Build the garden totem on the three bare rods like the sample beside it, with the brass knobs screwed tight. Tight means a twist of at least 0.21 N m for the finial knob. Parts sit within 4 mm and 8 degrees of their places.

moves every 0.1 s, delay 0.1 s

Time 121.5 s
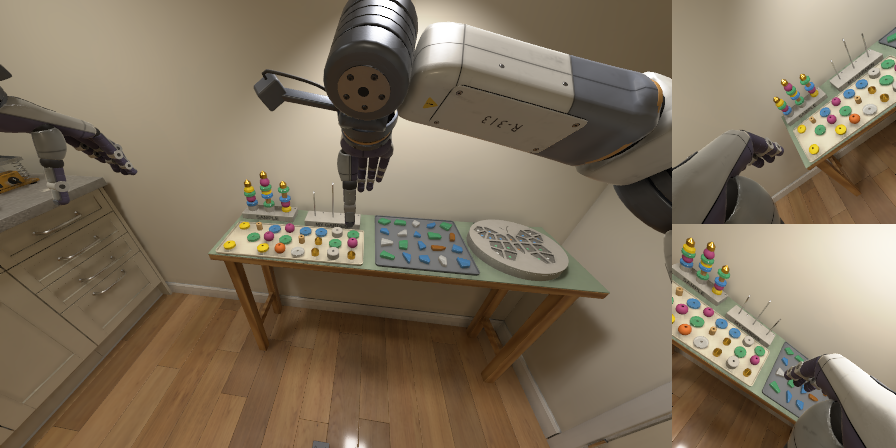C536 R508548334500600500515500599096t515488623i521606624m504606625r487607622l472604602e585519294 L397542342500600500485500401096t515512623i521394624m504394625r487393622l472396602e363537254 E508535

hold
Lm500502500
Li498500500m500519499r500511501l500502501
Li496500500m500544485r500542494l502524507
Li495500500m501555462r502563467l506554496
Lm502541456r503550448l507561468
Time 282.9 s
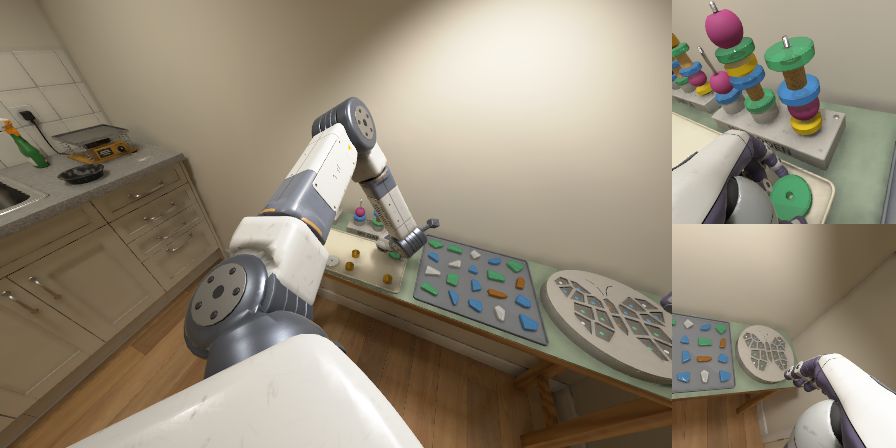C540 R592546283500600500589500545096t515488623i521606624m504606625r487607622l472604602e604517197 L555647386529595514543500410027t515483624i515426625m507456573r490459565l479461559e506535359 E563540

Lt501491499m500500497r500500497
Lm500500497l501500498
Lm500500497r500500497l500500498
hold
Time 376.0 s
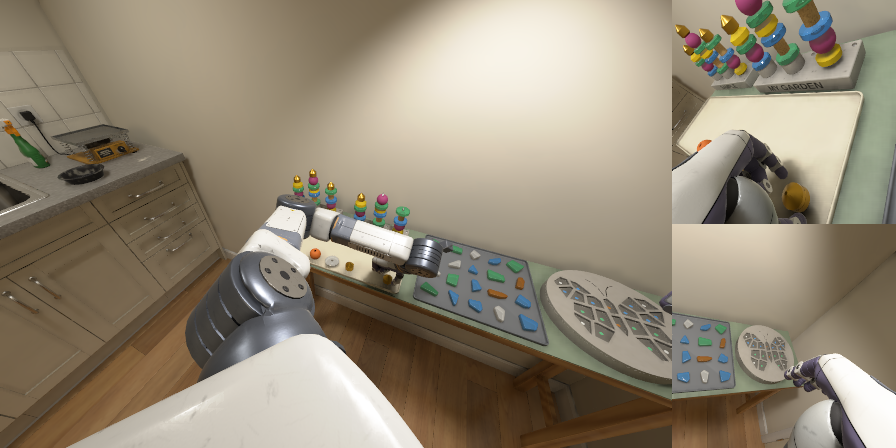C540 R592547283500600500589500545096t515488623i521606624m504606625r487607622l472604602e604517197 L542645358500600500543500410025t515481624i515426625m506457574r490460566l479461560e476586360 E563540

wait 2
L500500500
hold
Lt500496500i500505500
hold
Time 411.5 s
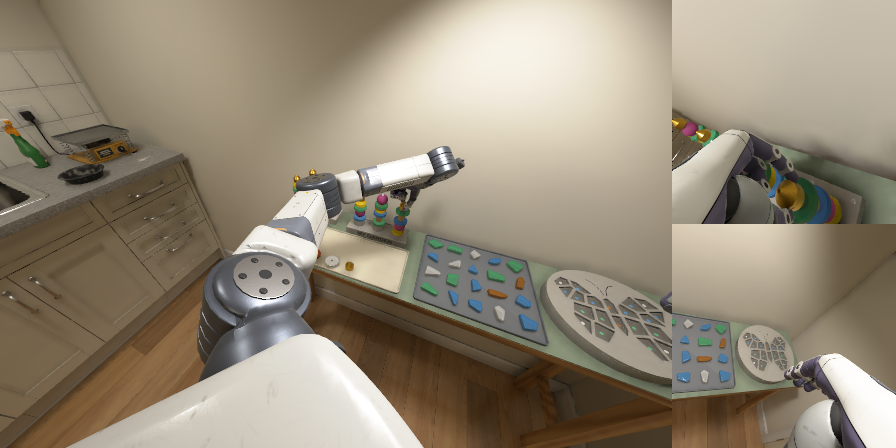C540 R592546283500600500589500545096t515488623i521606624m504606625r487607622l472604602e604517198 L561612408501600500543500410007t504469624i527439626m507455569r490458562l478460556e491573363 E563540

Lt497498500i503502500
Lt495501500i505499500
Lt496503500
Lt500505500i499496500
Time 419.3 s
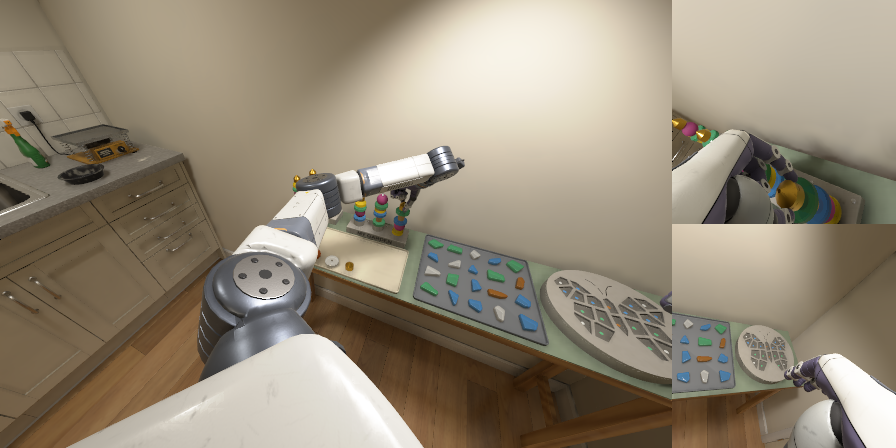C540 R592546283500600500589500545096t515488623i521606624m504606625r487607622l472604602e603517198 L561611408501600500543500410008t504470624i526438626m507455569r490458562l478460556e491573363 E563540

Lt496500500i503501499
Lt495502500i504498500
Lt497504500i502496500
Lt503506500i496494500
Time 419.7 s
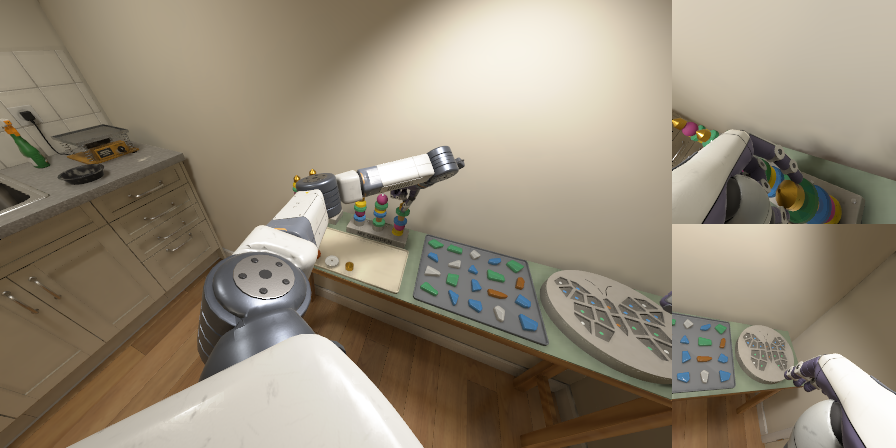C540 R592546283500600500589500545096t515488623i521606624m504606625r487607622l472604602e603517198 L561612408500600500543500410006t499468624i531441625m507455569r490458562l478460556e491573363 E563540

Lt511508500i489492500
Lt516508500i486493500
Lt513504500i488497500
Lt507496499i494505499
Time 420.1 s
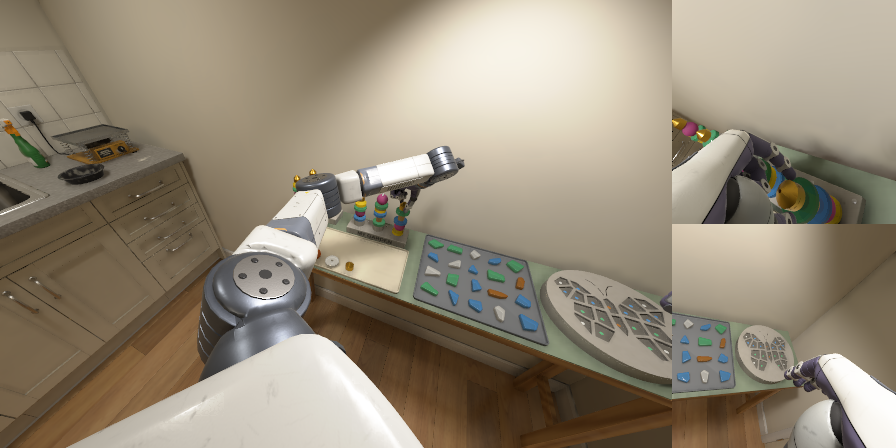C540 R592546283500600500589500545096t515488623i521606624m504606625r487607622l472604602e604517198 L561612408501600500543500410018t508476624i522432626m507455569r490458562l478460556e491573363 E563540

Lt503487498i499513498
Lt502483497i502517496
Lt498485497i502516496
Li503516495
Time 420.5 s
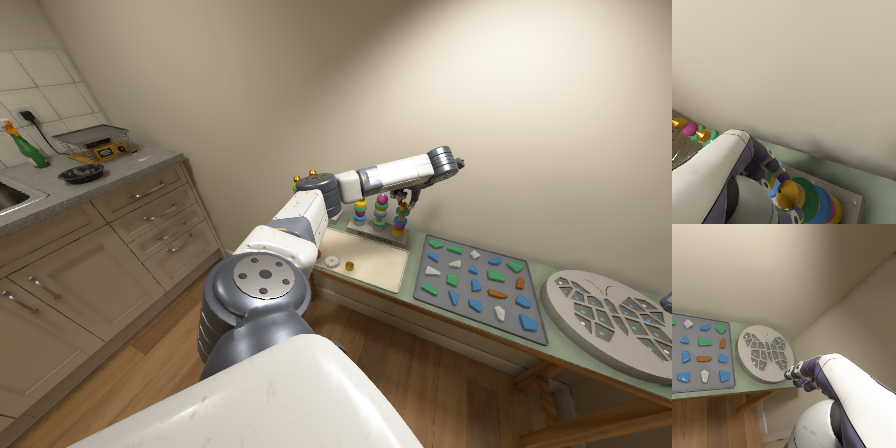C540 R592546283500600500589500545096t515488623i521606624m504606625r487607622l472604602e604517198 L561612408501600500543500410014t515474624i516435626m507455569r490458562l478460556e491573363 E563540

Lt497485496
Lt497484496i504516495
Lt498483496i504517495
Lt499482497i504517495
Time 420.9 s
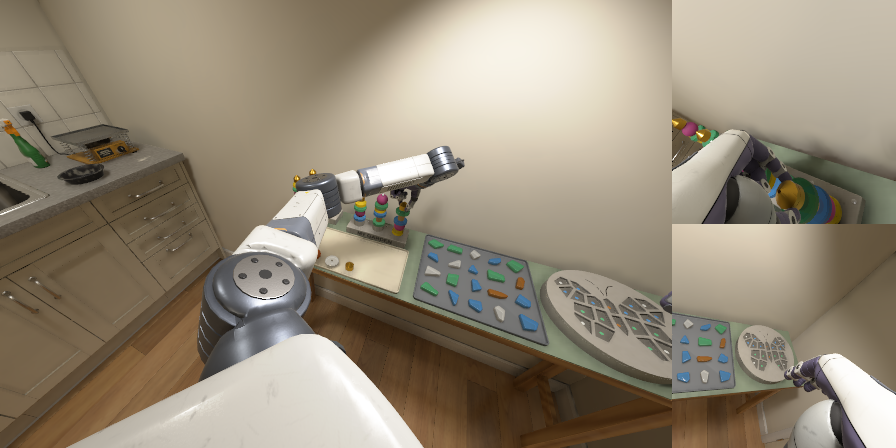C540 R592546283500600500589500545096t515488623i521606624m504606625r487607622l472604602e604517197 L561612408501600500543500410013t510473624i518436626m507455569r490458562l478460556e491573363 E563540

Lt500482497i502517495
Lt502482498i500517495
Lt504482498i498517495
Lt497499501i503503500
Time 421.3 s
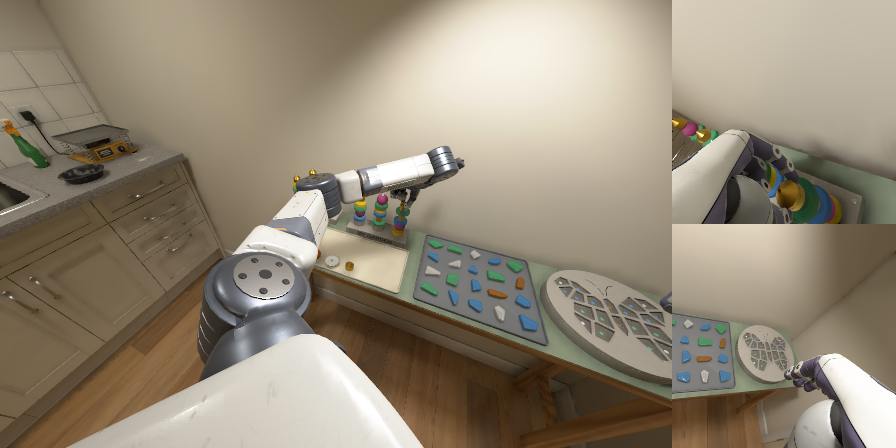C540 R592546283500600500589500545096t515488623i521606624m504606625r487607622l472604602e604517198 L561612408501600500543500410006t502468624i527439626m507455569r490458562l478460556e491573363 E563540

Lt496502500i504499500
L500501500t496503500i503498500
Lt501505500i499495500
Lt508508500i492493500
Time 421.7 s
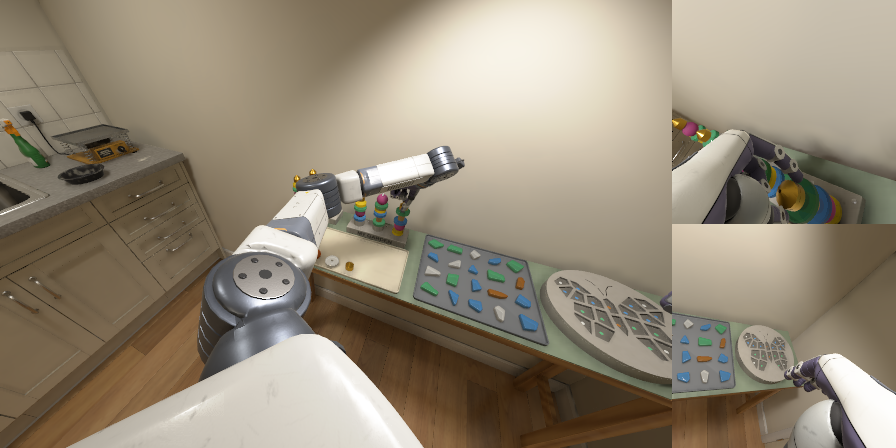C540 R592546283500600500589500545096t515488623i521606624m504606625r487607622l472604602e604517198 L561612408501600500543500410006t497469624i532440626m507455569r490458562l478460556e492573363 E563540

Lt515508500i487492500
Lt515506500i486495500
Lt510499499i492502499
Lt505491498i497510498
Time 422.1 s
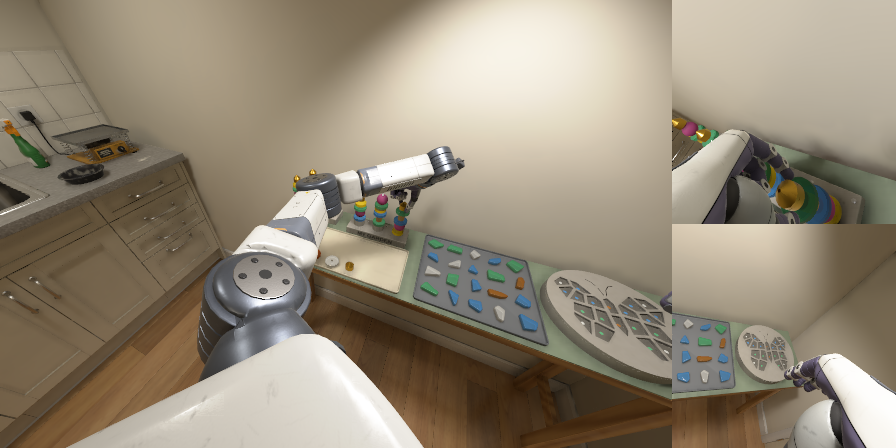C540 R592546283500600500589500545096t515488623i521606624m504606625r487607622l472604602e604517198 L561612408501600500543500410019t511477625i519431626m507455569r490458562l478460556e492573363 E563540

Lt502484497i501516497
Lt498485497i502517496
hold
Lt497485496i503516495
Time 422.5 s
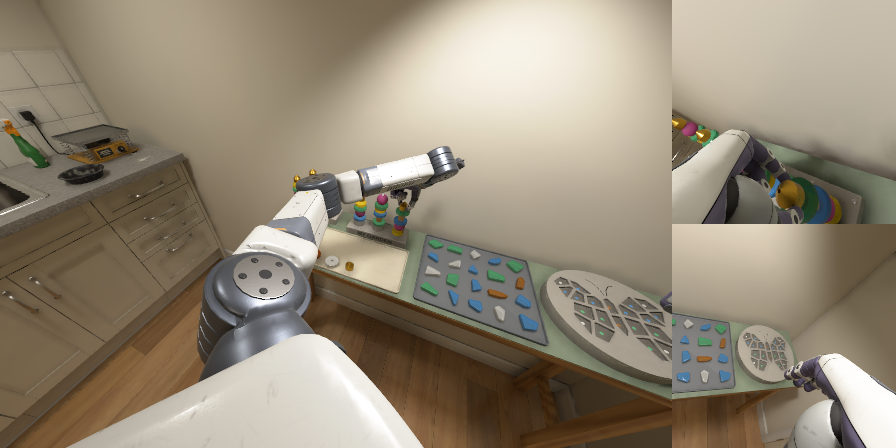C540 R592546283500600500589500545096t515488623i521606624m504606625r487607622l472604602e604517198 L561612408501600500543500410014t514473624i516435626m507455569r490458562l478460556e492573363 E563540

Lt497484496i504517495
Lt497483496i504517494
Lt498482497i504518495
Lt498482497
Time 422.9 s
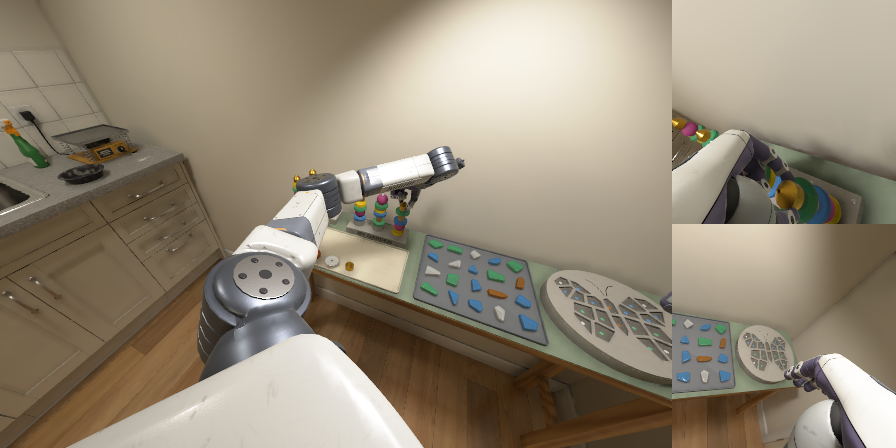C540 R592546283500600500589500545096t515488623i521606624m504606625r487607622l472604602e603517197 L561612408501600500543500410012t509472624i521436626m507455569r490458562l478460556e492573363 E563540

Lt501481497i501518495
Lt503482497
Lt497498500i503504499
Lt496501500i503500499
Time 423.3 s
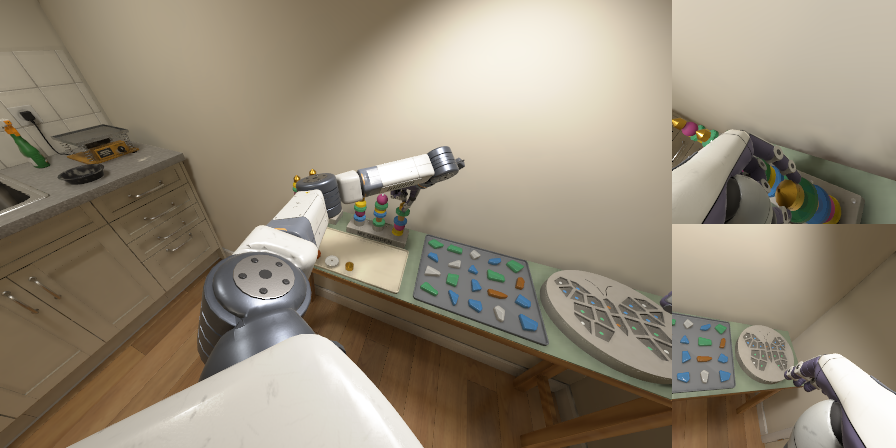C540 R592546283500600500589500545096t515488623i521606624m504606625r487607622l472604602e603517198 L561612408501600500543500410005t501467624i529440626m507455569r490458562l478460556e492573363 E563540

Lt496502500i504499500
Lt499503500i501497500
Lt505507500i495494500
Lt512508500i488492500
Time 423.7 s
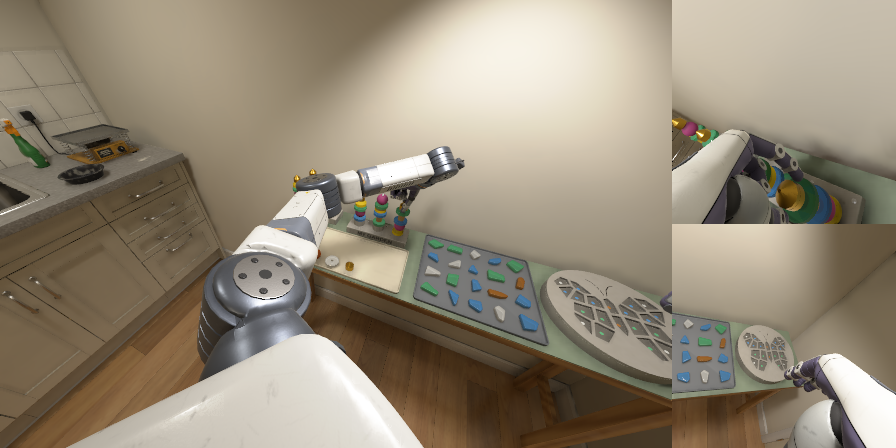C540 R592546283500600500589500545096t515488623i521606624m504606625r487607622l472604602e604517198 L561612408501600500543500410008t498470624i532438626m507455569r490458562l478460556e492573363 E563540

Lt515507500i485493500
Lt512502500i489498500
Lt506494499i495507499
Lt503486497i500515497
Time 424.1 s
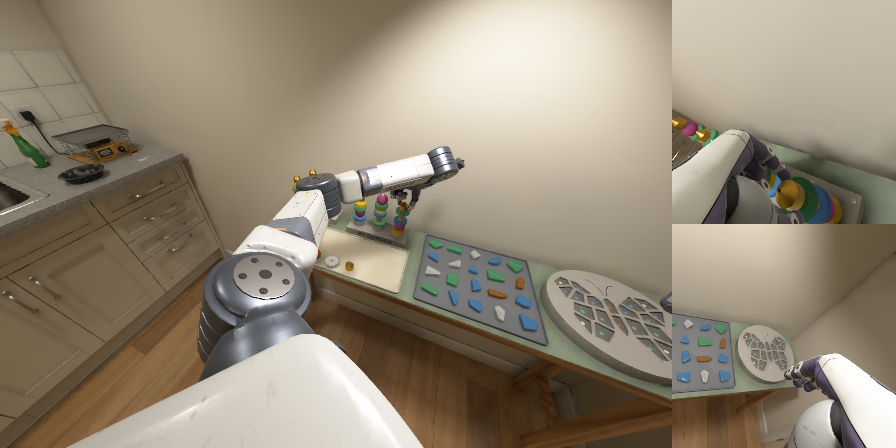C540 R592546283500600500589500545096t515488623i521606624m504606625r487607622l472604602e604517197 L561612408501600500543500410019t514477624i516432626m507455569r490458562l478460556e492573363 E563540

Lt502483497i502517496
Lt498485497i502516496
Li503516496
Lt497485496i504516495
Lt497484496i505517495
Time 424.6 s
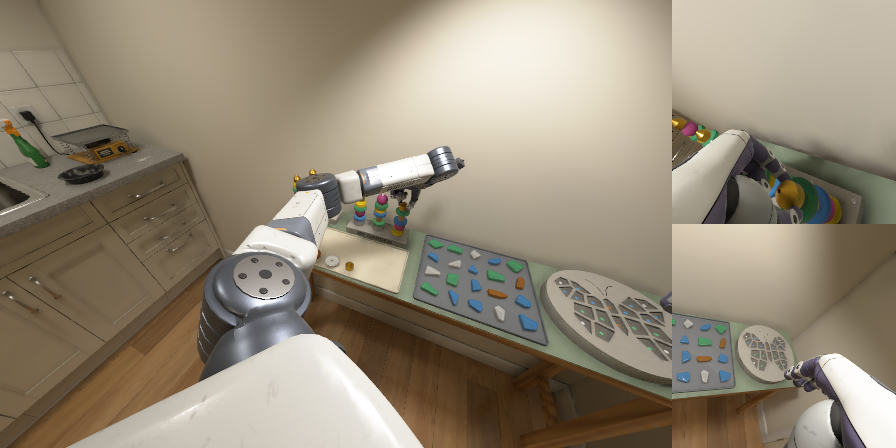C540 R592546283500600500589500545096t515488623i521606624m504606625r487607622l472604602e604517198 L561612408501600500543500410013t513473624i516435626m507455569r490458562l478460556e491573363 E563540

Lt497483496
Lt498482497i502518495
Lt500482497i501518494
Lt502482498i500518495
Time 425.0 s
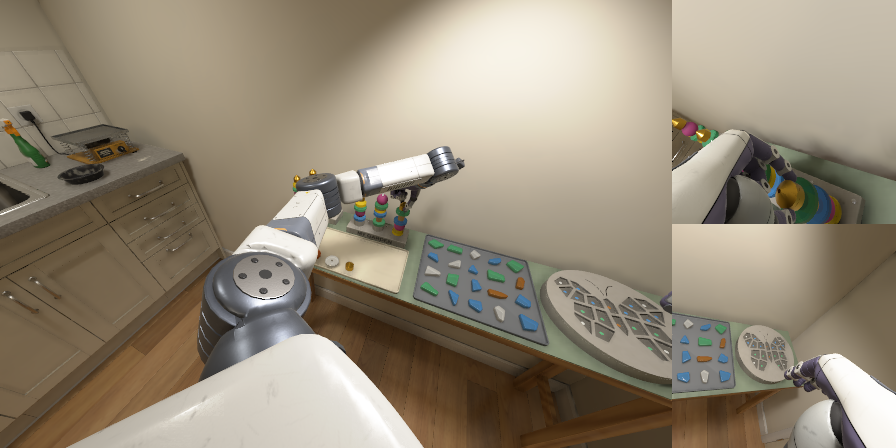C540 R592546283500600500589500545096t515488623i521606624m504606625r487607622l472604602e604517197 L561612408501600500543500410009t505470624i524438626m507455569r490458562l478460556e492573363 E563540

Lt504483498
Lt497500501i502501500
Lt496503500i504499499
Lt497504500i503498500
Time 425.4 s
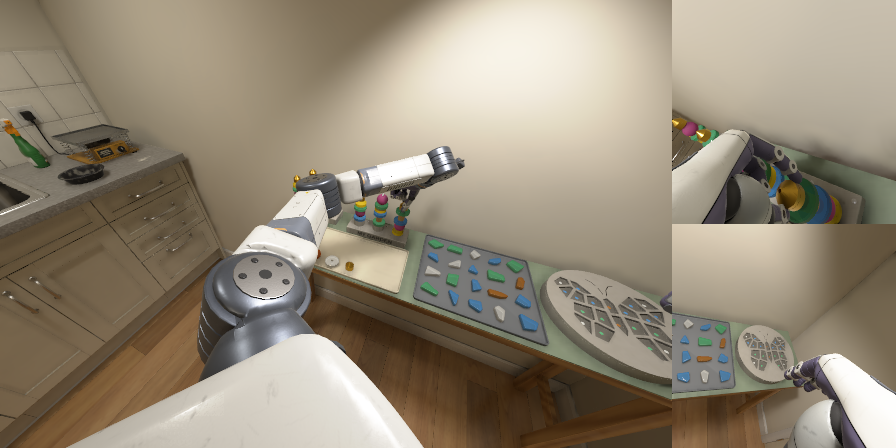C540 R592546283500600500589500545096t515488623i521606624m504606625r487607622l472604602e604517198 L561612408501600500543500410005t499467625i530440626m507455569r490458562l478460556e492573363 E563540

Lt502506500i498495500
Lt509508500i490492500
Lt515508500i485492500
Lt514504500i487496500
